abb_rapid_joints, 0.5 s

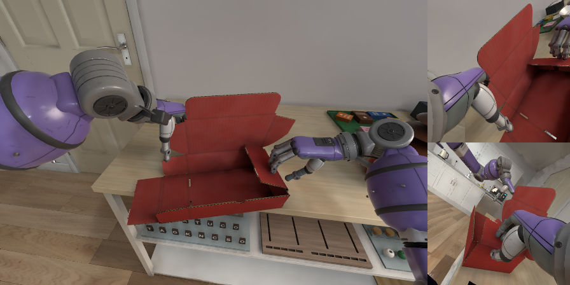R joints 75 23 -9 78 92 -94 -63, 563 -117 851, 3 49 -87, 5 87 49, 32, tips 15 23 125, 21 71 125, 4 70 125, -12 71 122. L joints 104 53 -58 120 54 -78 46, 557 146 929, 14 -4 -99, -96 26 -14, 89, tips 15 5 124, 21 -99 125, 4 -99 125, -13 -99 121. Torso joints 301. Base. Camera 205 12 1197, 80 11 -60, 13 -99 0
T_ROB_R: MoveAbsJ [75.2,23.0,-9.5,78.0,91.9,-94.1,-63.5], vmax, fine, tool0;
T_ROB_R: g_MoveTo 32.1;
T_ROB_R: Set_thumb [14.9,23.4,124.5];
T_ROB_R: Set_index [20.7,71.2,125.2];
T_ROB_R: Set_middle [4.0,69.9,124.9];
T_ROB_R: Set_ring [-12.2,70.5,121.9];
T_ROB_L: MoveAbsJ [104.3,52.6,-57.6,120.3,54.4,-78.5,46.1], vmax, fine, tool0;
T_ROB_L: g_MoveTo 89.0;
T_ROB_L: Set_thumb [14.8,5.2,124.4];
T_ROB_L: Set_index [21.0,-98.8,125.2];
T_ROB_L: Set_middle [4.0,-98.7,125.4];
T_ROB_L: Set_ring [-12.5,-98.9,121.5];
Set_torso [301.4];
Set_base [0.0,0.0,0.0];

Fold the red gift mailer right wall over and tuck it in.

T_ROB_R: MoveAbsJ [79.6,22.9,-16.9,76.0,86.4,-98.1,-64.8], vmax, fine, tool0;
T_ROB_R: g_MoveTo 31.5;
T_ROB_R: Set_thumb [14.6,23.7,123.6];
T_ROB_R: Set_index [21.0,70.6,125.2];
T_ROB_R: Set_ring [-12.2,70.0,121.9];
T_ROB_L: MoveAbsJ [104.4,52.4,-57.7,120.0,54.4,-78.6,45.9], vmax, fine, tool0;
T_ROB_L: g_MoveTo 88.5;
T_ROB_L: Set_thumb [14.9,5.1,124.5];
T_ROB_L: Set_index [21.2,-98.6,124.9];
T_ROB_L: Set_middle [4.0,-98.9,125.8];
T_ROB_L: Set_ring [-12.5,-98.7,121.5];
Set_base [-0.1,0.1,0.0];
